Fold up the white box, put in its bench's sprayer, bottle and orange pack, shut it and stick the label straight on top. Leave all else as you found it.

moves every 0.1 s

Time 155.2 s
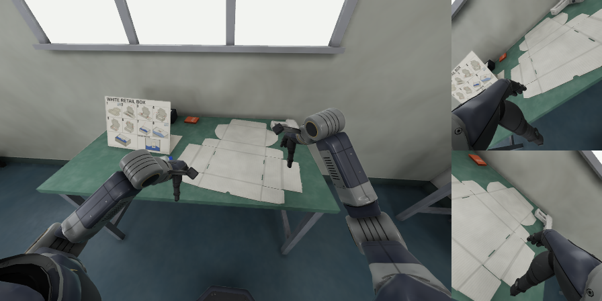C541 R562601363500600500509500600096t515488623i521606624m504606625r487607622l472604602e594600288 L461613335500600500491500400096t515512623i521394624m504394625r487393622l472396602e398604280 E505541

R500499499 L500499499
R500497499 L500497499
R500491499e500491500 L500491499e500491500
R500483499e500483499 L500483499e500483499
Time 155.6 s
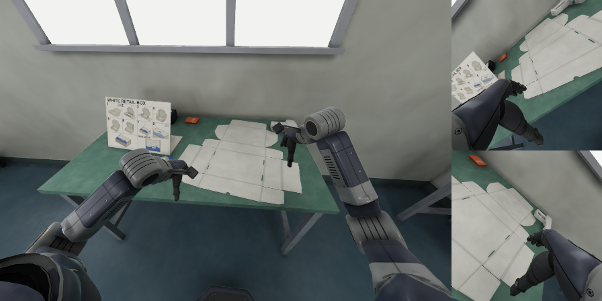C541 R562601363500600500509500600096t515488623i521606624m504606625r487607622l472604602e594601288 L461613335500600500491500400096t515512623i521394624m504394625r487393622l472396602e398605280 E505541

R500476498e500478501 L500476499e500478501
R500474498e500477502 L500474498e500477504
R500476499e500478502 L500476499e500478503
R500479500e499480501 L500479500e501480501
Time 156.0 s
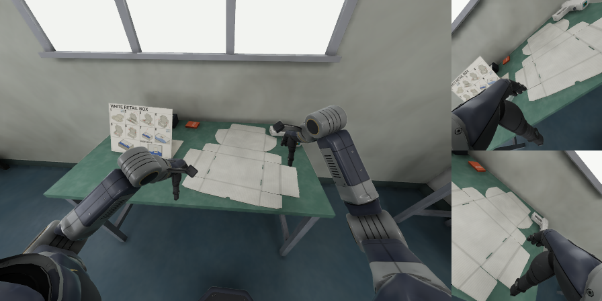C541 R562599363500600500509500600096t515488623i521606624m504606625r487607622l472604602e594600289 L461612335500600500491500400096t515512623i521394624m504394625r487393622l472396602e398604281 E505541

R500480499e499480500 L501480499e501480500
R500480499e500480499 L501480499e500480500
R500483499e500482498 L500483499e500482498
R500489499e500488498 L500490499e500488496
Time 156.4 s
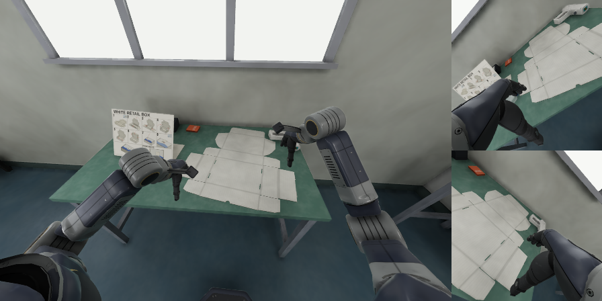C541 R562600363500600500509500600096t515488623i521606624m504606625r487607622l472604602e594601288 L461613335500600500491500400096t515512623i521394624m504394625r487393622l472396602e398604281 E505541

hold
hold
R501500499
hold
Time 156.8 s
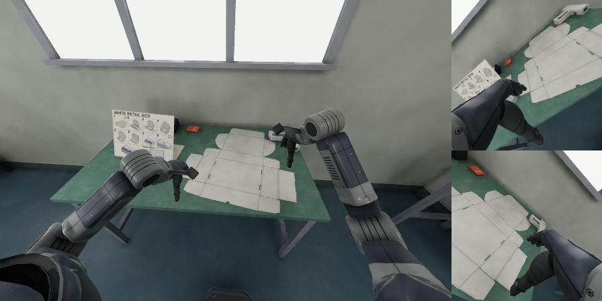C541 R562601363500600500509500600096t515488623i521606624m504606625r487607622l472604602e594600288 L461614335500600500491500400096t515512623i521394624m504394625r487393622l472396602e399604280 E505541

hold
E496506
E486519
E478529
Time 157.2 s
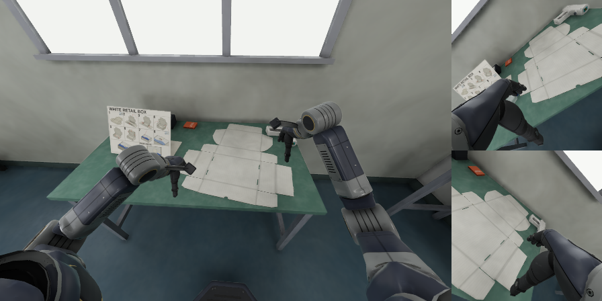C543 R558600365500600500506500600096t515488623i521606624m504606625r487607622l472604602e592599291 L458613334500600500495500400096t515512623i521394624m504394625r487393622l472396602e397603277 E503544

E480527
hold
hold
hold
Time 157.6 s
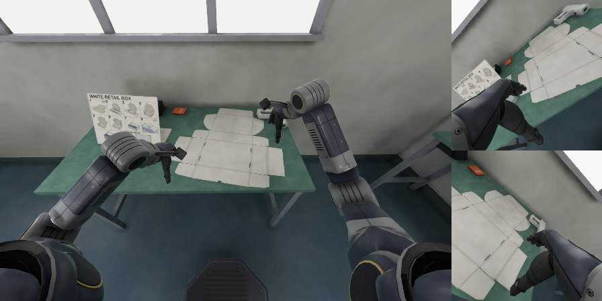C548 R550599369500600500500500600096t515488623i521606624m504606625r487607622l472604602e589598297 L452611333500600500500500400096t515512623i521394624m504394625r487393622l472396602e394602272 E500548

hold
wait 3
B504499500
B512498499
L500500500 B522497498
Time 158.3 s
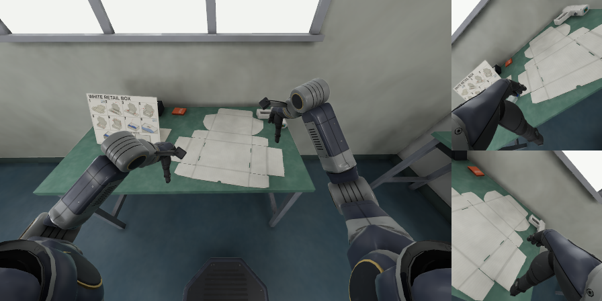C547 R550598370500600500500500600096t515488623i521606624m504606625r487607622l472604602e589598299 L452611333500600500500500400096t515512623i521394624m504394625r487393622l472396602e395602274 E500548

B532495497
B540493496
B546492496
B549492495
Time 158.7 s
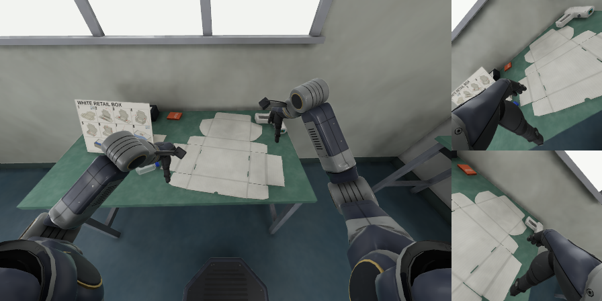C548 R550599370500600500500500600096t515488623i521606624m504606625r487607622l472604602e589598298 L452611333500600500500500400096t515512623i521394624m504394625r487393622l472396602e395602273 E500548

B550491495
B549492495
B545493496
B539493496
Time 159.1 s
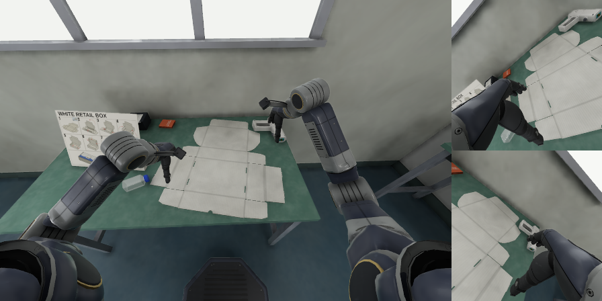C548 R550599369500600500500500600096t515488623i521606624m504606625r487607622l472604602e588598297 L452611332500600499500499400096t515512623i521394624m504394625r487393622l472396602e394602272 E500548

B532494497
B523496498
B512498499
hold
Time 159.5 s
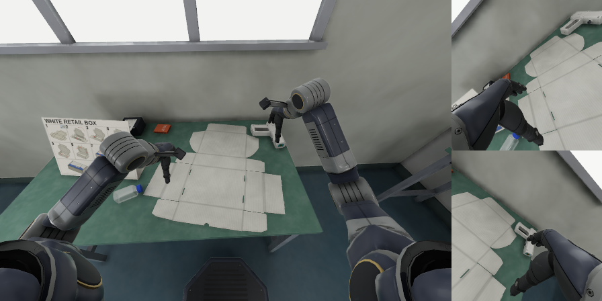C548 R550599368500600499500501600096t515488623i521606624m504606625r487607622l472604602e588598296 L451611332500600499500499400096t515512623i521394624m504394625r487393622l472396602e394601271 E500548

hold
hold
hold
hold
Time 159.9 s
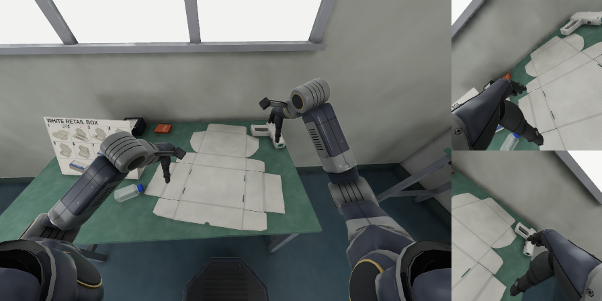C548 R550598369500600500500500600096t515488623i521606624m504606625r487607622l472604602e589598298 L452611333500600500500500400096t515512623i521394624m504394625r487393622l472396602e395602273 E500548

hold
hold
hold
hold
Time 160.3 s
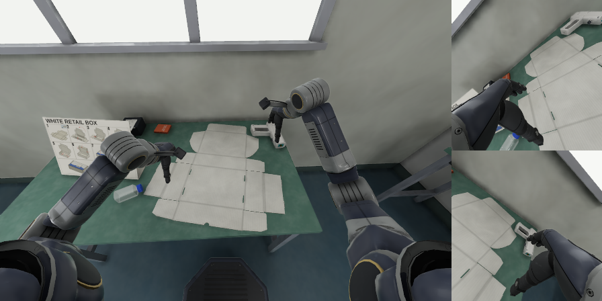C548 R550599369500600500500500600096t515488623i521606624m504606625r487607622l472604602e589598297 L452611333500600500500500400096t515512623i521394624m504394625r487393622l472396602e394602272 E500548

hold
hold
R501502497500497499500
R503507493499492496500e507500495
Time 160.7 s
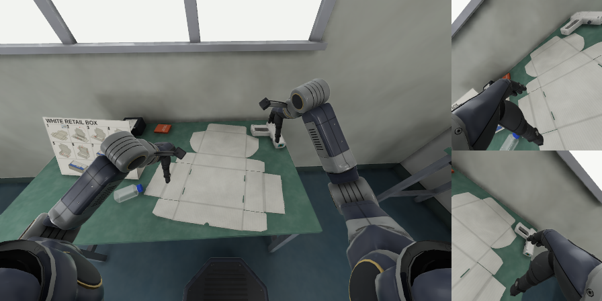C548 R550599369501600500498500600096t515488623i521606624m504606625r487607622l472604602e589598297 L452611333500600500500500400096t515512623i521394624m504394625r487393622l472396602e394602272 E500548

R505512489498487494500e514499491
R506517484497482492500e518500487
R508524478495477491500e521500482
R508530473494473491500e524500477
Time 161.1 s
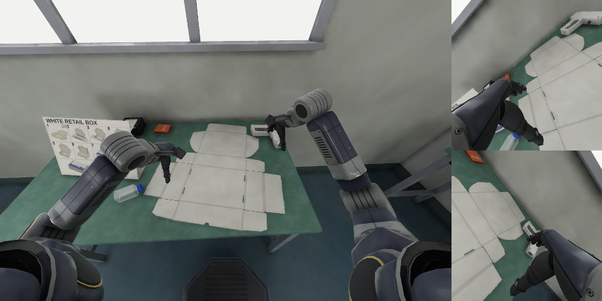C548 R553607362513599496472507596096t515488623i521606624m504606625r487607622l472604602e597598291 L452611333500600500500500400096t515512623i521394624m504394625r487393622l472396602e394602272 E500548

R508534467493470492500e526501472
R507537460493467494500e526501468
R504538454492465497500e525501464
R501537449492465501500e522500462
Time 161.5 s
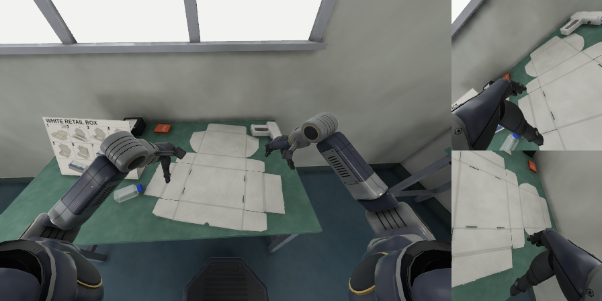C548 R557624345525597496431521569096t515488623i521606624m504606625r487607622l472604602e608599276 L452611333500600500500500400096t515512623i521394624m504394625r487393622l472396602e394602272 E500548

R497535446493466505500e519500460
R492531445494469508500e516501460
R488525446496472512500e512501461
R484518449498475514500e509500463
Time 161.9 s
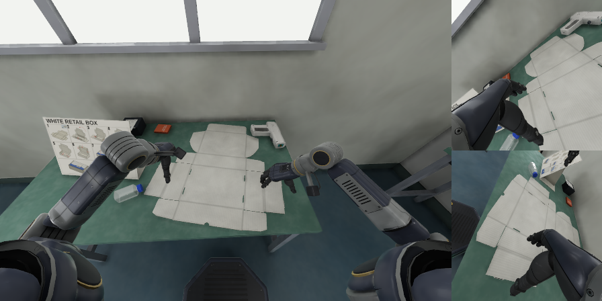C548 R553638322515599498405515527096t515488623i521606624m504606625r487607622l472604602e615599258 L452611333500600500500500400096t515512623i521394624m504394625r487393622l472396602e394602272 E500548

R482512454499479515500e505500467
R482507460500484515500e503501471
R484503468500488514500e501501476
R487500477501492511500e500500483
